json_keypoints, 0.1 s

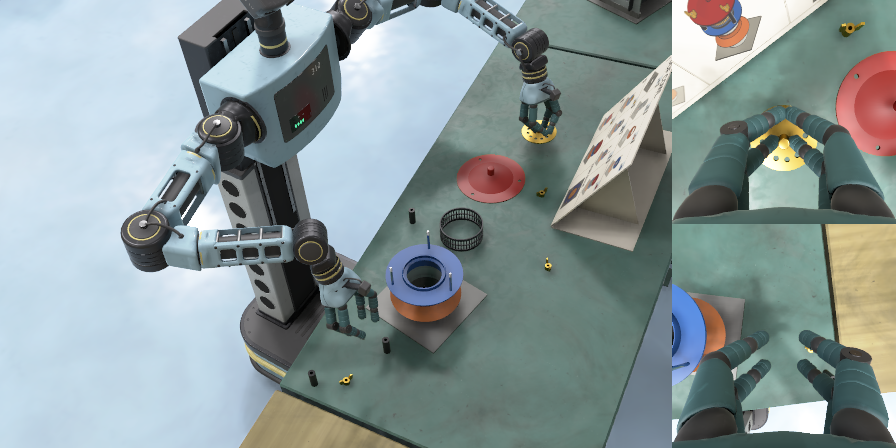R 468 -343 951, 41 -1 -91, -1 -100 1, 30, tips 18 -23 131, 19 23 131, -19 23 131, -19 -23 131. L 501 425 868, 30 -17 -94, -51 -86 -1, 0, tips 19 8 131, 19 -5 131, -19 -13 131, -19 13 131. Base. Camera 1097 -1034 2292, -46 49 -74, 81 57 -13
{"right": {"points": [418.7, -342.2, 1060.6, 467.8, -318.3, 950.8, 467.3, -368.2, 951.1], "thumb": [18.5, -22.8, 131.2], "index": [18.6, 23.3, 130.9], "middle": [-18.6, 23.1, 130.7], "ring": [-18.6, -23.3, 131.2]}, "left": {"points": [465.5, 444.7, 980.7, 496.1, 416.0, 867.8, 506.2, 433.2, 868.0], "thumb": [18.7, 7.6, 130.8], "index": [18.6, -4.9, 131.1], "middle": [-18.6, -12.8, 131.4], "ring": [-18.6, 13.0, 131.5]}, "base": [0.0, 0.0, 0.000]}

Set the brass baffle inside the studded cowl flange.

{"right": {"points": [418.6, -342.5, 1060.4, 467.7, -318.3, 950.7, 467.2, -368.8, 951.0], "thumb": [18.5, -23.0, 131.2], "index": [18.6, 23.8, 131.3], "middle": [-18.6, 23.2, 131.1], "ring": [-18.6, -23.3, 131.4]}, "left": {"points": [467.3, 392.0, 1006.0, 496.9, 362.3, 893.1, 507.5, 379.3, 893.2], "thumb": [18.7, 4.3, 130.2], "index": [18.6, 0.5, 129.4], "middle": [-18.6, -6.9, 129.2], "ring": [-18.6, 6.6, 129.4]}}
